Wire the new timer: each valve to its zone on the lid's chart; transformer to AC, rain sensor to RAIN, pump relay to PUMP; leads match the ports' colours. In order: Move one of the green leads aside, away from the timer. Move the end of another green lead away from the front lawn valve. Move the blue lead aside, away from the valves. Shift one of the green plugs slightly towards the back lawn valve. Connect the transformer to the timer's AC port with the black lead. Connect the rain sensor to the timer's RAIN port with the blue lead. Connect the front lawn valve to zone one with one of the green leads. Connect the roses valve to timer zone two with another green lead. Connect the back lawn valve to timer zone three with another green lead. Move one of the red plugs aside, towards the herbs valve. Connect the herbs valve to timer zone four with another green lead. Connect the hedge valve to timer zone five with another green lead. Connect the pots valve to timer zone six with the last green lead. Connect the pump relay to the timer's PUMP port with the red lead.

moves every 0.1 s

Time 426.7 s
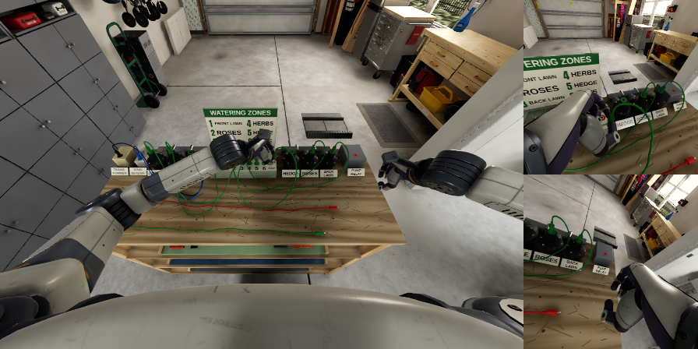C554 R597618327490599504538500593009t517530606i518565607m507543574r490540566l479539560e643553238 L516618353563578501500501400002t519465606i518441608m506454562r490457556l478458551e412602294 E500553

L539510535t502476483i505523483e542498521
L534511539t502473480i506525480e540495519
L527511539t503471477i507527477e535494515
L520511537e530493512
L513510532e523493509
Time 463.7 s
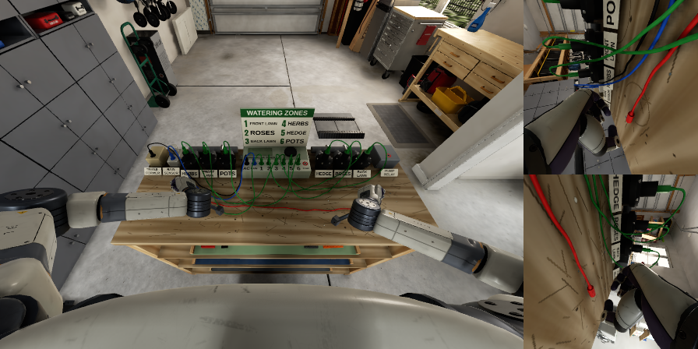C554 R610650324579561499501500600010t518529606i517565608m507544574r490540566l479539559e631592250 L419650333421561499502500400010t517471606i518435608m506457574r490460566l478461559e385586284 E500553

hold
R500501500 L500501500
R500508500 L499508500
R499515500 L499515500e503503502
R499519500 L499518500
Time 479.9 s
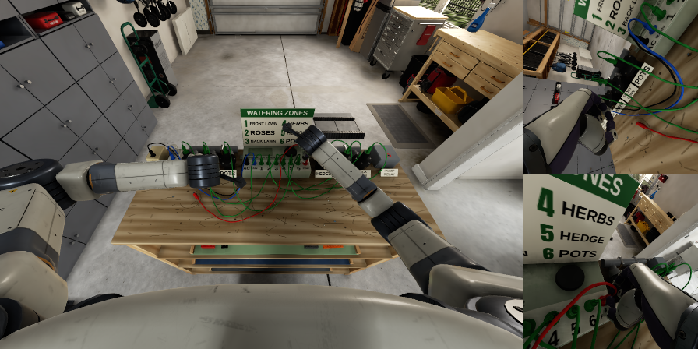C554 R550640373492599507568500574000t517536606i518557608m507543574r490540566l478539560e589611288 L448625335450587500500500400000t517460606i519448607m507456568r490459561l478460555e390576294 E500553

Rt500501499i500498499m499500501r500501500l501500500
R501500499t500500501i499502501r500500501
R501501499t500501501i499503501l500500501
R501504499
R501507499
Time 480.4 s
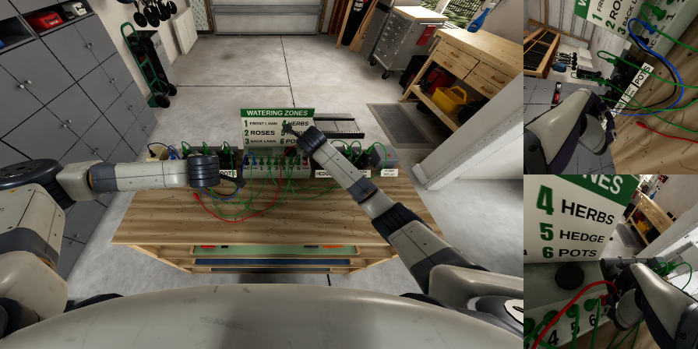C554 R550641372492599507568500574000t518537606i519557608m506544574r490540566l478539560e589611288 L448625335450587500500500400000t517460606i519448607m507456568r490459561l478460555e390576294 E500553

R500511500
R500513500
R501515500
R501517500t500499501
R501517500t500503500i500496499m500500498r500500498l501500499
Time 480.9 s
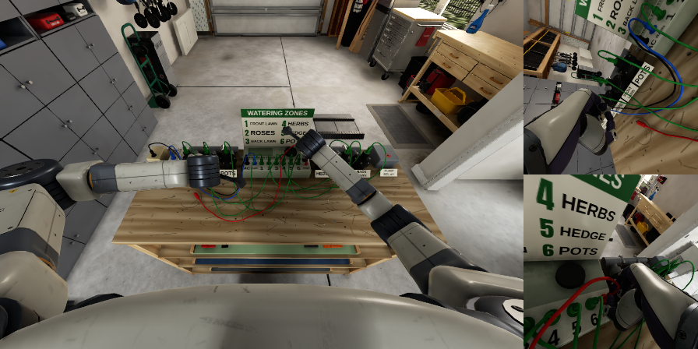C553 R550643373492599509568499574000t518537604i519557606m506544574r490540566l478539560e590612288 L448625336450587500500500400000t517460606i519448607m507456568r490459561l478460555e390576296 E500553

R501517501t501508498i501492497m500500497r500500497l501500497
Rt502514494i503487494
Rt502517492i503484492m500500497r500500497l501500497
R501515501t503518491i504483491m500500497r500500497l501500497
R501511501m500500497
R501506501m500500497r500500497l500500498
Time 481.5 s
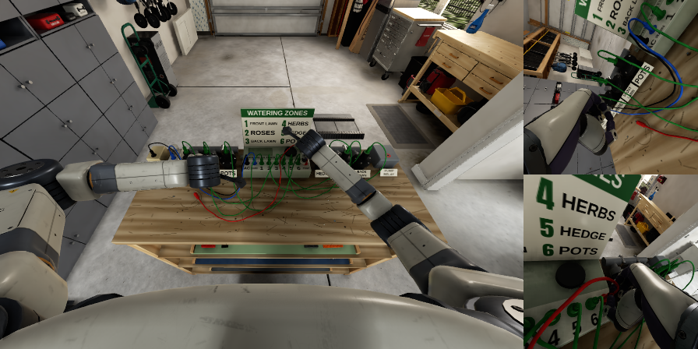C553 R550643373492599509568499574000t518537604i519556606m506544569r490540561l479539555e589612288 L448625336450587500500500400000t517460606i519448607m507456568r490459561l478460555e390576295 E500553

R501500501m500500497l500500498
R501496500t502517491i503485491
R501495500t502512494i502490494m500500501r500501500l501500500
R501495499t501501500i500500498m500500505r500501504l500500502
R504494496t500492501i499508500r500499504l500500504
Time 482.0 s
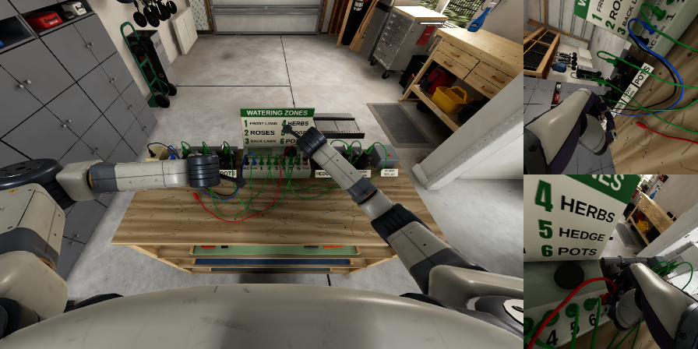C554 R550641372492599507568500574000t518538605i519555607m506544568r490540560l479539554e589611287 L447625335450587500500500400000t517460606i519448607m507456568r490459561l478460555e390576294 E500553

R509493492t500490502i499510500m500501504l500500504
R513489489m500500502r500500502l500500503
R513484488t500497500m500500502r500500502
R511478490i500500501l500500502e515493498
R509477490m500500502r500500502
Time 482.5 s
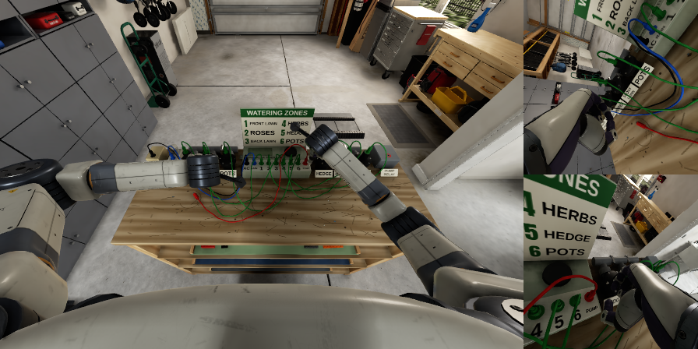C554 R556634367492599507568500574010t518529606i518565607m506544573r491539565l479539559e595610284 L447625335450587500500500400000t517460606i519448607m507456568r490459561l478460555e390576294 E500553

R511477485500498500500r500501501
R515480476500497500500
R523483470500495500500
R530485468499492500500
R535487470499491500500
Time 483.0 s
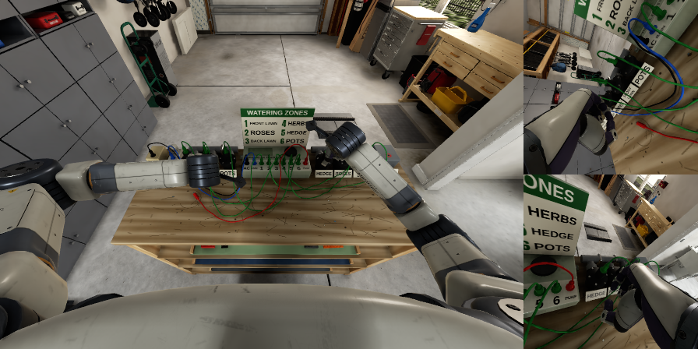C554 R565624355492599507562500578010t518529606i518565608m506544574r491540566l479539560e608607276 L448625335450587500500500400000t517460606i519448607m507456568r490459561l478460555e390576294 E500553

R538489472500491500500e543480463
R540491475500491500500
R542492477500491500500
R544494478499491500500
R543496479500491500500
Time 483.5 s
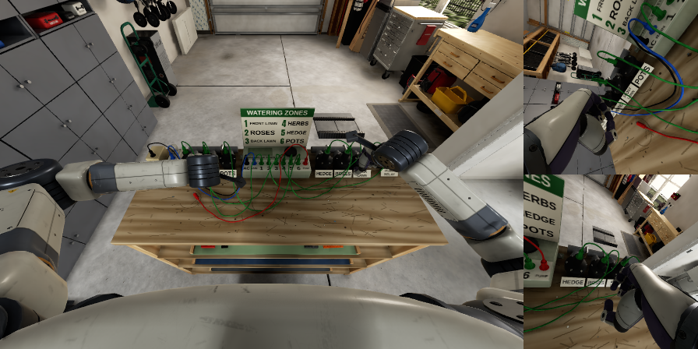C554 R586620342491599505549500587010t518529606i518565608m506544574r491540566l479539560e629594255 L447625335450587500500500400000t517460606i519448607m507456568r490459561l478460555e390576294 E500553

R540497482500492500500
R536498485500493500500
R530498489500495501500
R523499492500497500500e512458481
R512499496500498500500e505479490
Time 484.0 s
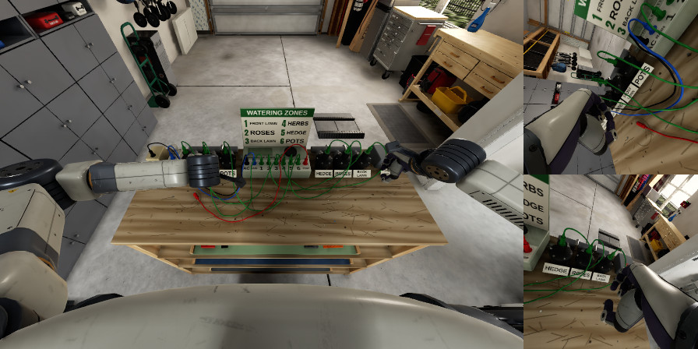C554 R602618335490599504539500592010t518529606i518565608m506544574r491540566l479539560e641569238 L447625335450587500500500400000t517460606i519448607m507456568r490459561l478460555e390576294 E500553

Re501494497
R501500500
hold
hold
L495504498501506503500
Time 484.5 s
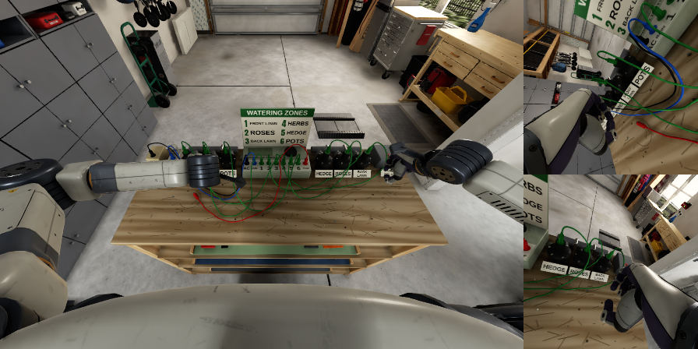C554 R604618334490599504538500593010t518529606i518565608m506544574r491540566l479539560e642567237 L447625335450587500500500400000t517460606i519448607m507456568r490459561l478460555e390576294 E500553

L489509496503513505500t500501500i500498500m500500502r500500501l501501501
L486512495503517507500t500507502i499491501r500500502l500500502
L487513496503517507500t500511500i498487500m500500502r500499503l500500502
L488514498504517507500t500509500m500500502r500500502l500500502
L490515499504518507500m500500502r500500502l500500502
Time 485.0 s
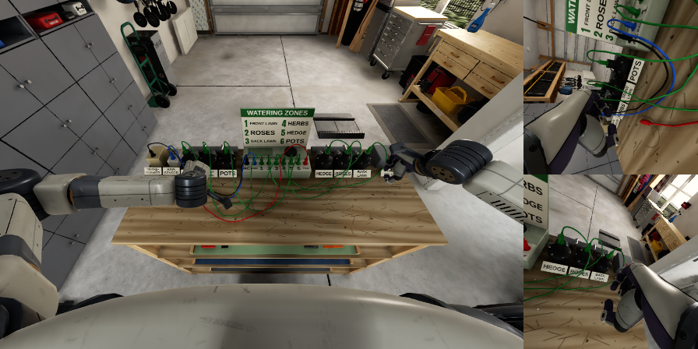C554 R604618334490599504538500593010t518529606i518565608m506544574r491540566l479539560e642567237 L442630334443580519474504404008t517469606i518437608m507456570r490458563l478460557e382575287 E500553

L491515500503518507500m500500504
L491515501503517507500r500500502l500500501
L492515501504517507500r500501501e488495485
L492516501504518507500r500501501
L493516502503518507500l501501501
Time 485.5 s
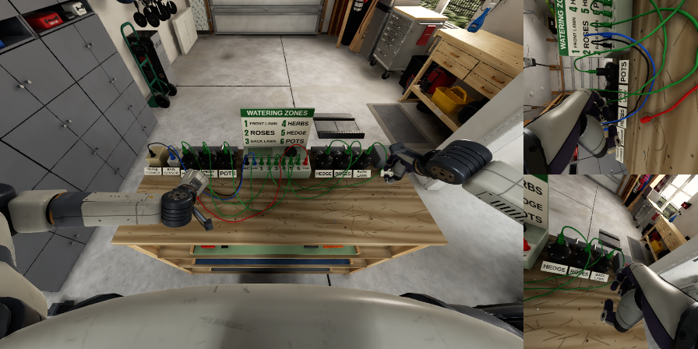C554 R604618334490599504538500593010t518529606i518565608m506544574r491540566l479539560e642567237 L437638336443571542445504417010t517471606i517435608m507456574r490459566l478460559e375573278 E500553

L494517503503517507500
L494517504504517507500
L494519504503516506500
L494520504502511504500
L495520505
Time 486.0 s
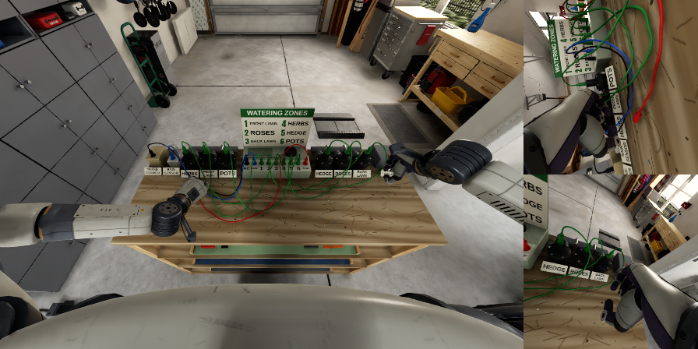C554 R604618334490599504538500593010t518529606i518565608m506544574r491540566l479539560e642567237 L434647338449562560424500435010t517471606i517435608m507456574r490460566l479461560e372573272 E500553

L497513504
hold
hold
hold
hold
hold
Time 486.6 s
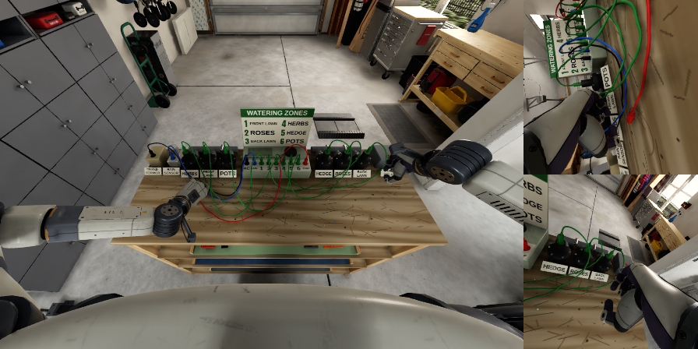C554 R604618334490599504538500593010t518529606i518565608m506544574r491540566l479539560e642567237 L433650339449562560423500436010t517471606i517435608m507456574r490460566l479461560e372575272 E500553

hold
L500499500
hold
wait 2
L499508500e502501504
L498516500
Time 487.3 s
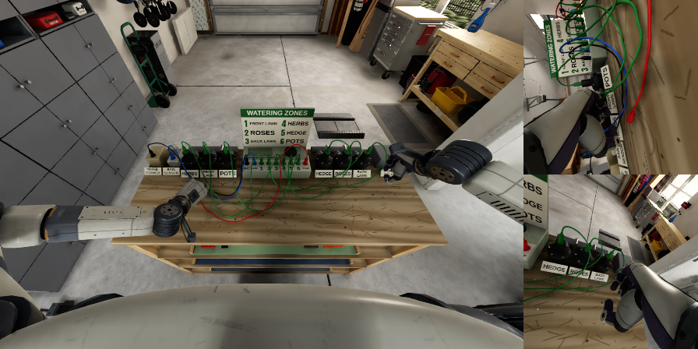C554 R604618334490599504538500593010t518529606i518565608m506544574r491540566l479539560e642567237 L433650339449562560424500436010t517471606i517435608m507456574r490460566l479461560e373575273 E500553

L499519501500500501500
L500518500
L500515500
L500513499
L500510500
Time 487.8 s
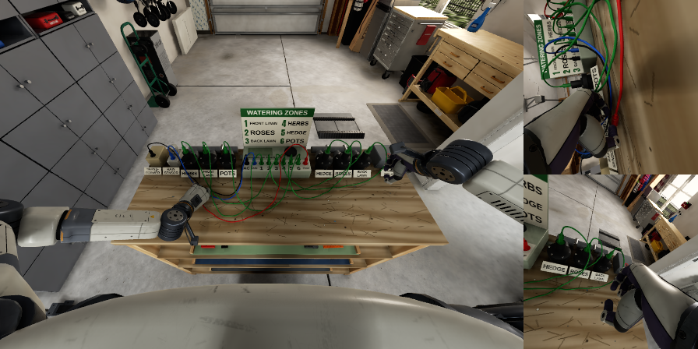C554 R604618334490599504538500593010t518529606i518565608m506544574r491540566l479539560e642567237 L433659339449561560424500435010t517471606i517435608m507456574r490460566l479461560e375579275 E500553

L499508500t500495500i500505500
L500506500
L500505500
L500505500i501505500
Li501505500
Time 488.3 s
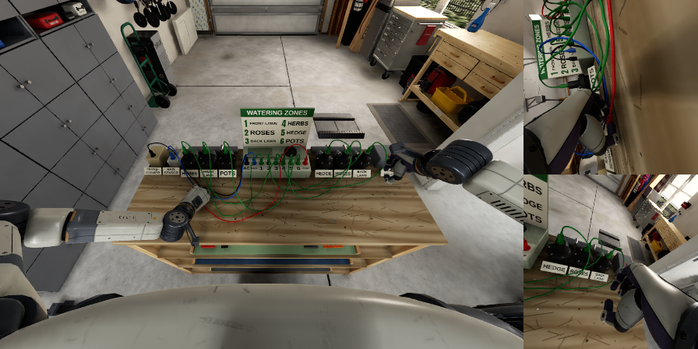C553 R604618334490599504538500593010t518529606i518565608m506544574r491540566l479539560e641567237 L433661340449561561424500435004t517466606i518439608m507456574r490460566l479461560e376580275 E500553

hold
Lt501496498i501506497
Lt503483491i504517490m500500497r500500497l500500498
L498505498t504474482i506525481
Lt505472480i507527479m500500497r500500497l501500497
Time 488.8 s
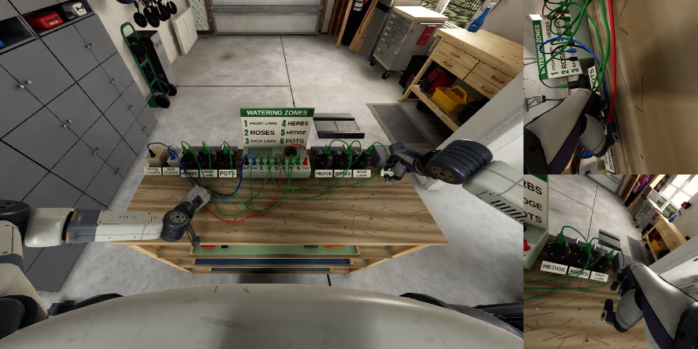C553 R604618334490599504538500593010t518529606i518565608m506544574r491540566l479539560e641567237 L433661340449561561424501436002t517465606i518440608m507456572r490460564l479461558e376580275 E500553

Lt505472479i507527478m500500497r500500497
Lm500500497l501499497
Li507528478m500500497r500500497
L498503499m500500497r500500497l500500498
L499494498m500500497l500500498
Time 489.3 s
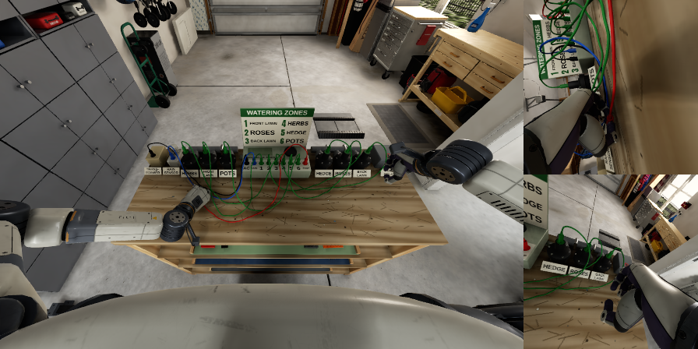C553 R604618334490599504538500593010t518529606i518565608m506544574r491540566l479539560e641567237 L433661340449561561424501436001t517464606i518439608m507456567r490460560l479460554e375580275 E500553

L499484498499499500500t505472478i507529477m500500497r500499497l500500498
L500476499499497495500t504473480i507528479m500500497l500499498e493486496
L501475498498493489500t503477483i506525483m500500497r500499498l500499498
L502477499497491485500t502481487i505522486m500500497r500499497l500499498
L502480500497490484500t502485490i504518490l500499498
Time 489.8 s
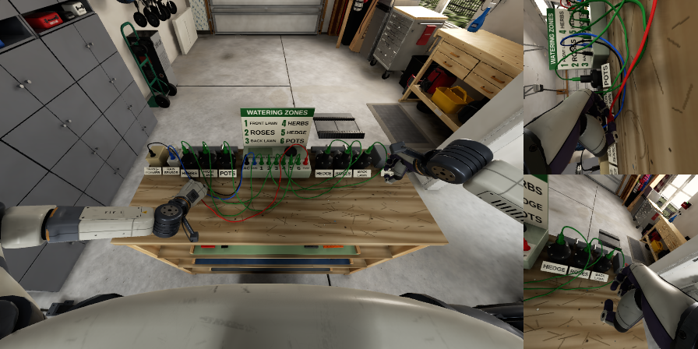C554 R604618334490599504538500593010t518529606i518565608m506544574r491540566l479539560e642567237 L434651338453569555430508429001t518464607i518440609m507456563r490459556l478459551e372574272 E500553

L502483500497489484500t501486491i503516491m500499499r499499499
L502484499497489483500r499498500l500499500
L502484499497489483500
L503484499497489483500
L503484500496489483500
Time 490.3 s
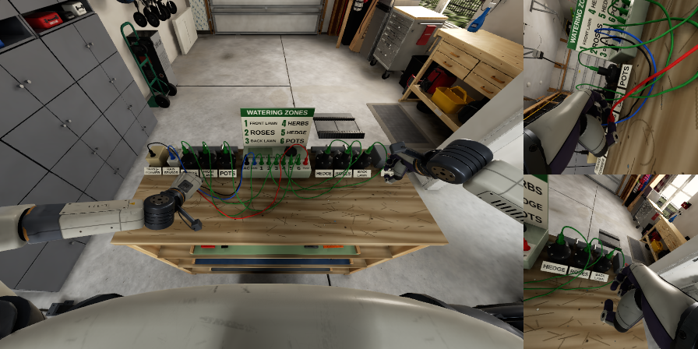C554 R604618334490599504538500593010t518529606i518565608m506544574r491540566l479539560e642567237 L435643338467584543449522417002t518465606i520441609m507455562r490457555l478458550e369571267 E500553

L504484500496489483500
L504484500497490484500e497492496
L505484500497490484500e497491497
L506484500497489483500
L507485500497489483500
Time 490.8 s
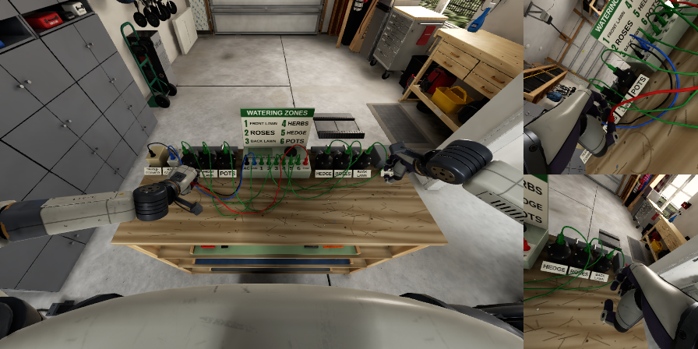C554 R604618334490599504538500593010t518529606i518565608m506544574r491540566l479539560e642567237 L438635337486594532474528408002t517465606i520441609m507455562r490457555l478458550e367568265 E500553

L507486500497489483500
L507486501496489483500
L508486500496490484500
L509486501497490484500
L510487501497489483500
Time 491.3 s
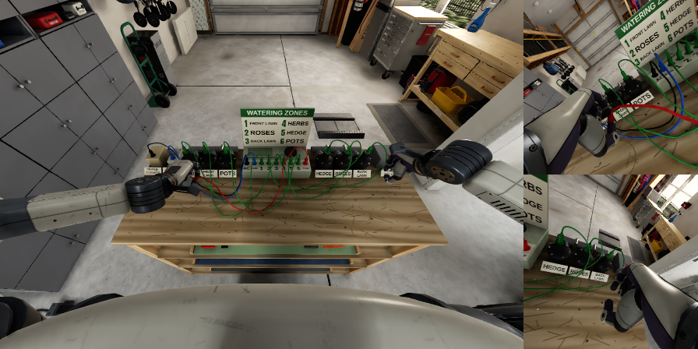C554 R604618334490599504538500593010t518529606i518565608m506544574r491540566l479539560e642567237 L443628337509596526500526404002t517465606i520441609m507455562r490457555l478458550e367567264 E500553

L510488501497489483500t503486492m500500501
L511488500497489483500
L512489500497490483500
L512490501497490483500
L513490502497489484500
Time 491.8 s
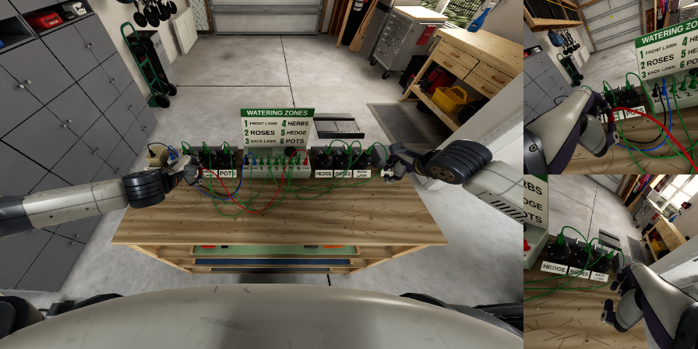C554 R604618334490599504538500593010t518529606i518565608m506544574r491540566l479539560e642567237 L450622337533591525525517405002t518465606i521441609m507455563r490457555l478458550e367567264 E500553

L513491502496489484500e503500508
L514492501496490484500
L515492502497490484500
L516493501498491486500
L511495501498494491500
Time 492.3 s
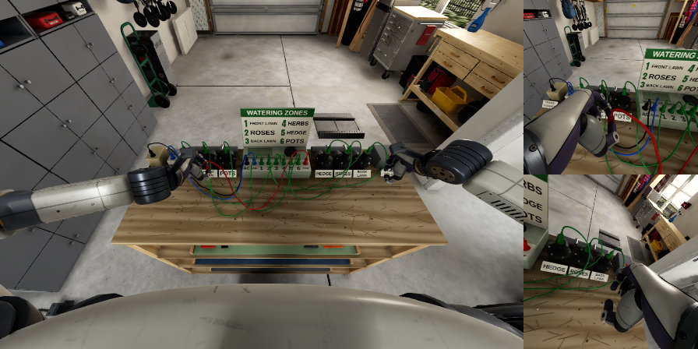C554 R604618334490599504538500593010t518529606i518565608m506544574r491540566l479539560e642567237 L458617338552581528545502411002t518465606i521441609m507455563r490457555l478458550e369569268 E500553

Lt504485492i501516490
hold
hold
Li503514491
hold
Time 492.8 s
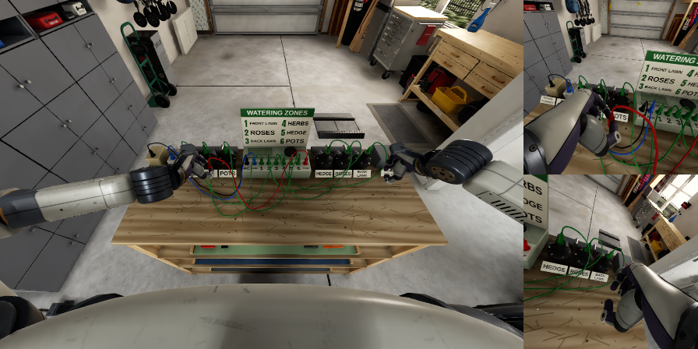C554 R604618334490599504538500593010t518529606i518565608m506544574r491540566l479539560e642567237 L459617338554579528547500412002t521466607i518442608m507455563r490457555l478458550e370570269 E500553

hold
B500495500
B500487500
B500477500
B500469500
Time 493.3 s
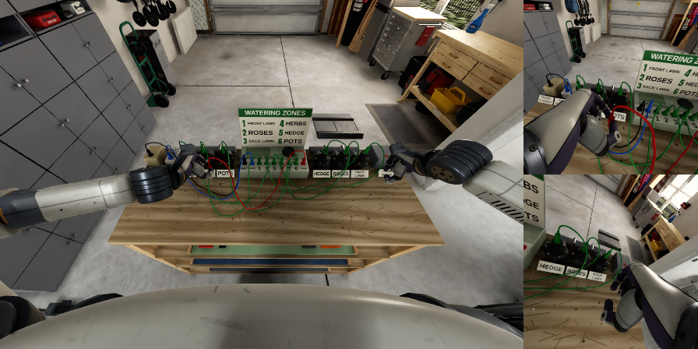C554 R605618334491599504538500593010t518529606i518565608m506544574r491540566l479539560e643567237 L460617338555579528547499412002t521466607i518442608m507455563r490457555l478458550e371570269 E500553

Lt500484490 B500461500
B500453500
B500446500
B500440500
B500436500
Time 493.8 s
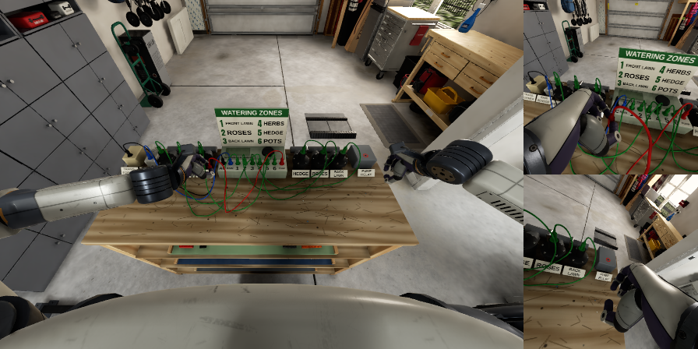C554 R604618334491599504538500593010t518529606i518565608m506544574r491540566l479539560e642567237 L460617338554579528547500412002t521466607i518442608m507455563r490457555l478458550e370570269 E500553

L502500500 B499432500
B499428500
B500426500
B500425500
B500426500
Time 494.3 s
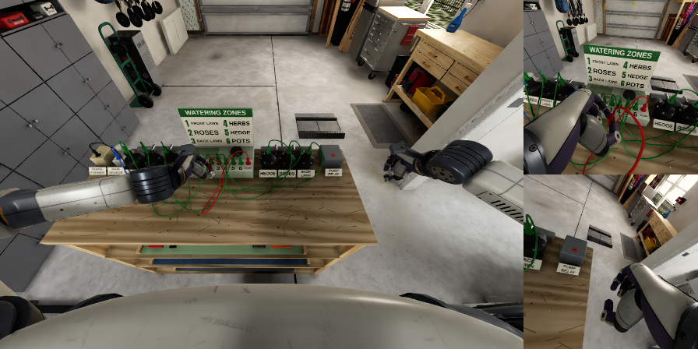C554 R604618334490599504538500593010t518529606i518565608m506544574r491540566l479539560e642567237 L459617338554579528547500412002t521466607i518442608m507455563r490457555l478458550e370570269 E500553

B500428500
Lt499484490i503514492 B500431500
B500434500
B500439500
B500446500
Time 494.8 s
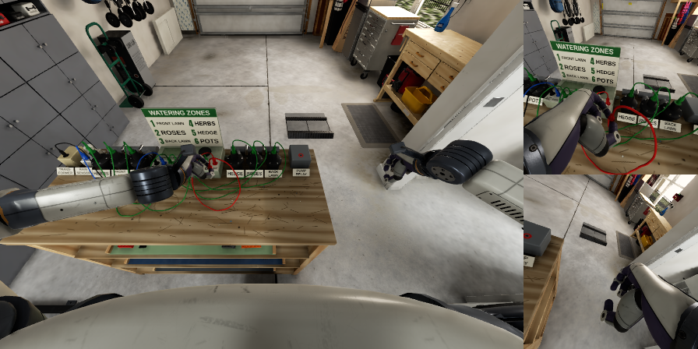C554 R604618334490599504538500593010t518529606i518565608m506544574r491540566l479539560e641567237 L459617338554579528547500412002t520466607i518442608m507455563r490457555l478458550e369570269 E500553

B500451500
B500458499
B500466499
B500476500
B500485501
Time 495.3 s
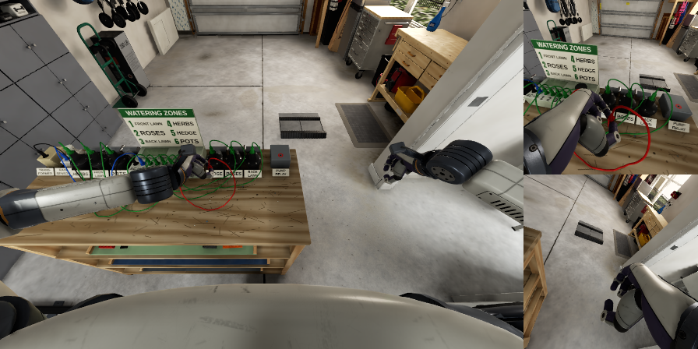C554 R604619334490599504538500593010t518529606i518565608m506544574r491540566l479539560e642567237 L459617338554579528547500412002t520466607i518442609m507455563r490457555l478458550e370570269 E500553

B500493500
hold
hold
hold
hold
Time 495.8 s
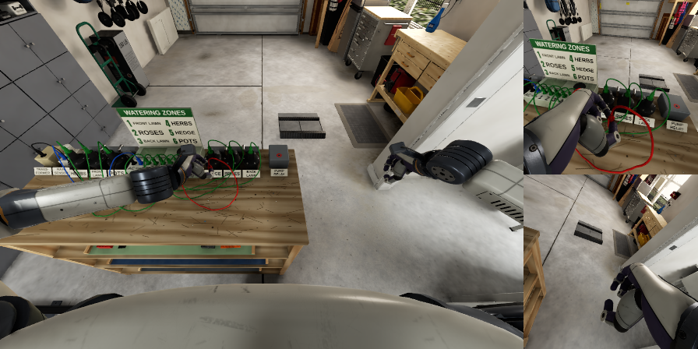C554 R604618334490599504538500593010t518529606i518565608m506544574r491540566l479539560e642567237 L460617338554579528547500412002t520466607i518442609m507455563r490457555l478458550e370570269 E500553

hold
L513500500
L526501501
L540502503
L548503506501500500500e535520543
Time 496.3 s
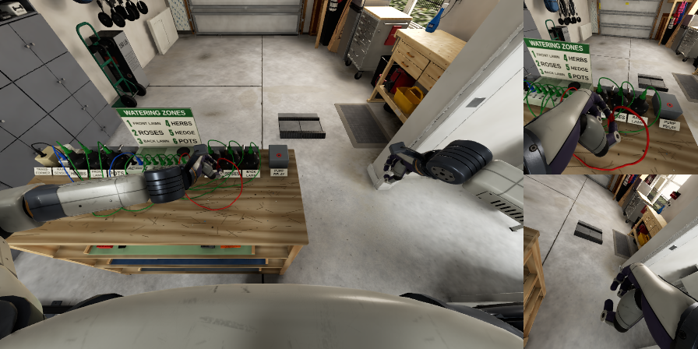C553 R604618334490599504538500593010t518529606i518565608m506544574r491540566l479539560e642567237 L469617339554579528547500412002t520466607i518442609m507455563r490457555l478458550e376574278 E500553

L553504510e542519546
L554505513t499484490i503514491
L553508517
L550510521501500500500e549516532
L546512527e546511527
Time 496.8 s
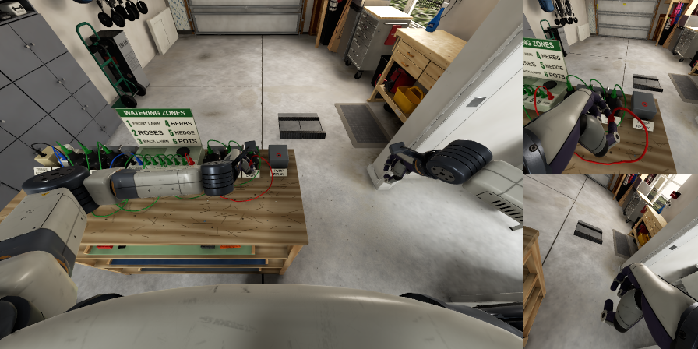C554 R604618334490599504538500593010t518529606i518565608m506544574r491540566l479539560e642567237 L495621346554579529547501412002t519465607i519441609m507455563r490457555l478458550e399584298 E500553

L543513531t500481488i503517489e544510522
L538515536t501479485i504520486e541508518
L534517540t502476483i505522483e539506515
L528518543501499499500t503474480i505525480e536505512
L524519544t504472478i506527478e534505509
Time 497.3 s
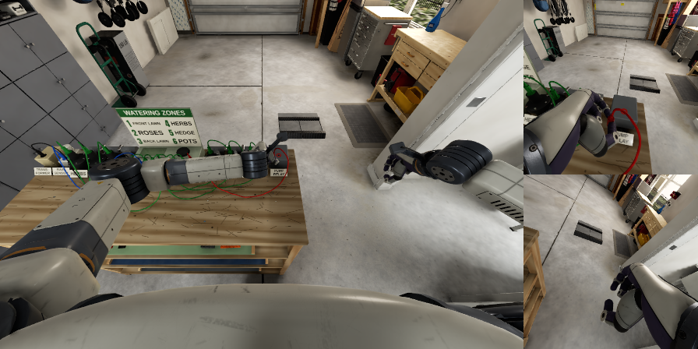C554 R604618334490599504538500593010t518529606i518565608m506544574r491540566l479539560e642567237 L513628363554579529547501412002t518465607i518441609m507455563r490457555l478458550e420588307 E500553

L518518542501500500500t504471476i507528476e530503507
L513516538t505470476i507529475e526501506
L508512532e520501504
L504509524e515501502
L501505514e508500501
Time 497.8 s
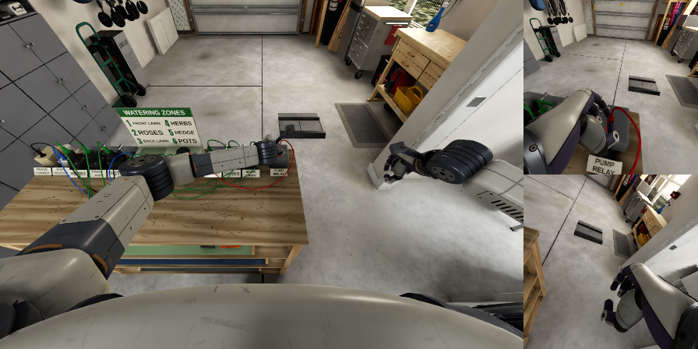C554 R604618334490599504538500593010t518529606i518565608m506544574r491540566l479539560e641567237 L522636383554579530547502412001t519464607i518440609m507455563r490457555l478458550e433589310 E500553

L500502505t504472477i507529476
Lt503475481i506526480m500500499
Lt501479485i505523484m500499498r500499498l500499499
Lt500482488i504519488
Lt500484490i504517490r500500499
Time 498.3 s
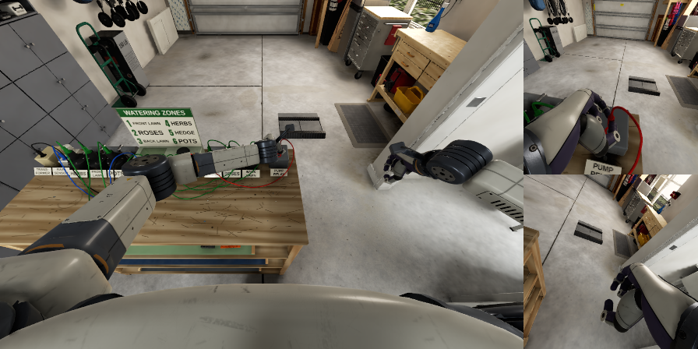C554 R604618334490599504538500593010t518529606i518565608m506544574r491540566l479539560e642567237 L522637384554578530547502412002t520465607i518441609m507454561r490456554l478457550e434589310 E500553

L499504499m500500501r500500501l501501501
L499511497501500499500
L499515497
L499512499
L500507501
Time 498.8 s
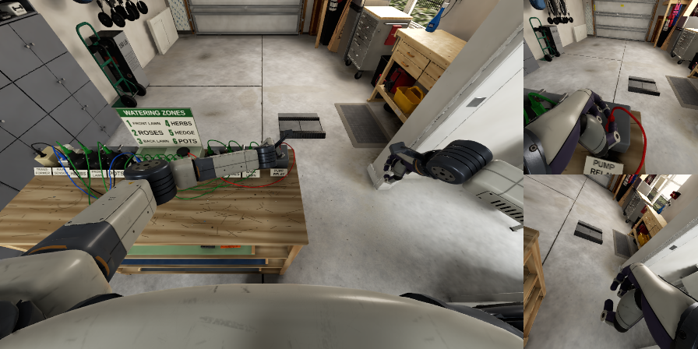C554 R604618334490599504538500593010t518529606i518565608m506544574r491540566l479539560e642567237 L521641383555578531547502412002t519465607i518442609m507454562r490456555l478458550e434592309 E500553

L500505502
L500504502
L500504501t500482489i504518489m500501501
L499505501t501479487i505521486
L500506500t501476484i505523483
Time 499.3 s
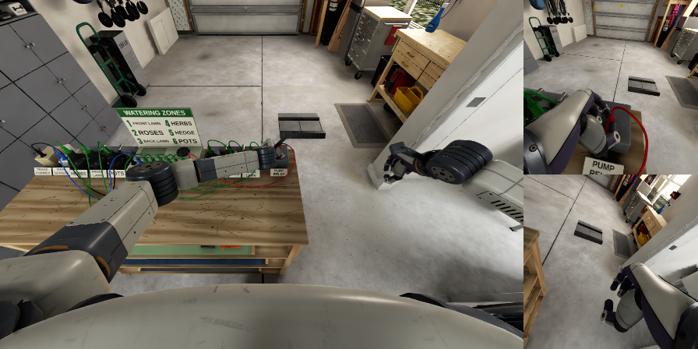C553 R604618334490599504538500593010t518529606i518565608m506544574r491540566l479539560e642567237 L521643384555578531547502412002t520465607i518441609m507455563r490456555l478458550e435592309 E500553

L500506500t502474481i506525480
Lt502471478i507527478
Lt503469476i507529475
L500505500
hold
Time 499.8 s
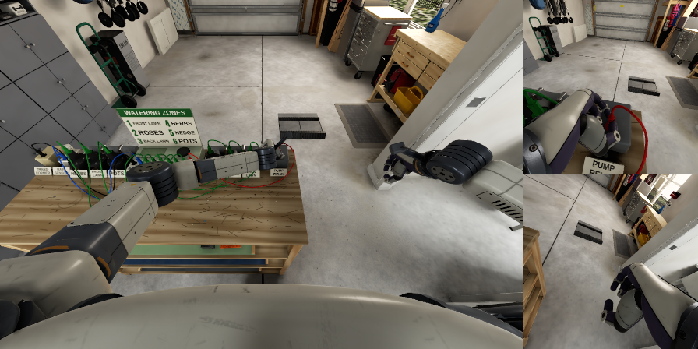C553 R604618334490599504538500593010t518529606i518565608m506544574r491540566l479539560e642567237 L521643384555577531547502412001t520464607i518441609m507455563r490456555l478458550e435593309 E500553

hold
L500507500
L499509500
L499511500
L499511500
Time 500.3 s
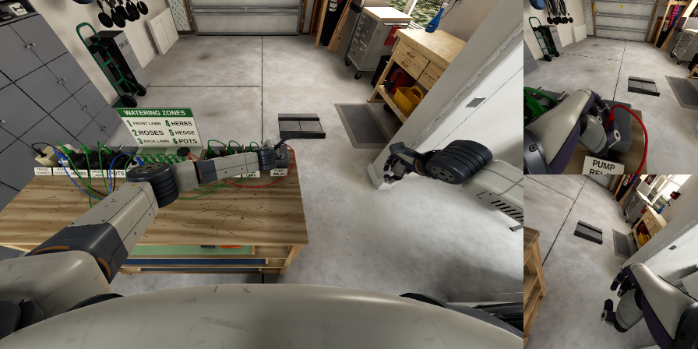C553 R604618335490599504538500593010t518529606i518565608m506544574r491540566l479539560e642567237 L521644384555577531547503412001t521464607i518440609m507455563r490456555l478458550e435593309 E500553

L500510500
Lt502471476i507530476
L500506501t500478483i505524483m500501502r500502502l500501501e501498501
L500504501t498492495i502510494m500501506r500504504l501503504
Lt497504501i500498499m500503509r500501506l501503509
